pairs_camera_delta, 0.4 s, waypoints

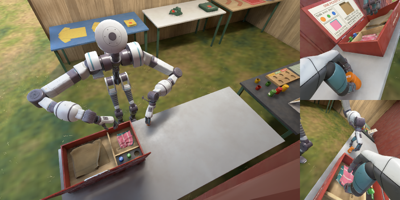R -335 233 1328, 2 71 71, 93 -27 25, 39, tips 21 29 153, 30 88 155, 6 88 154. L -14 197 1505, -2 70 71, 17 -70 70, 33, tips 21 -30 153, 30 -84 154, 6 -82 154. Base. Camera 1369, 0 -62 -78

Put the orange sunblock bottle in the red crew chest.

R: position x=+0 y=+0 z=+0 grip=-1 thumb thumb_x=+0 thumb_y=+0 thumb_z=+0 index index_x=+0 index_y=-1 index_z=+0 middle middle_x=+0 middle_y=+0 middle_z=+0 | L: position x=+0 y=-11 z=-13 grip=-15 thumb thumb_x=+1 thumb_y=-10 thumb_z=-2 index index_x=+0 index_y=+6 index_z=-1 middle middle_x=+0 middle_y=+5 middle_z=-1 | base forward=+0 left=+0 turn_left=+0.0
